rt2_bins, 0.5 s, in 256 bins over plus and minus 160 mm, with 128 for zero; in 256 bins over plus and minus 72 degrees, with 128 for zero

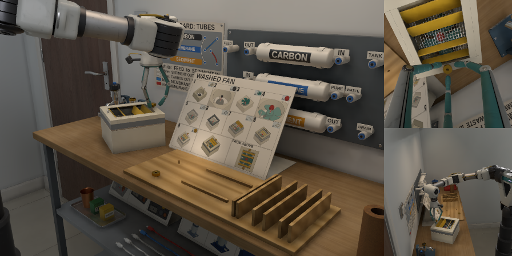R 606 -239 143, 0 0 -100, 100 5 0, 39, tips 0 -25 200, 22 13 200, -22 13 199. Base. Camera -600 -951 513, 86 39 -32, 41 -91 -1

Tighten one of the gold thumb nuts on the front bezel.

0 128 128 128 128 128 128 214 128 133 128 124 125 128 131 126 129 128 128 128
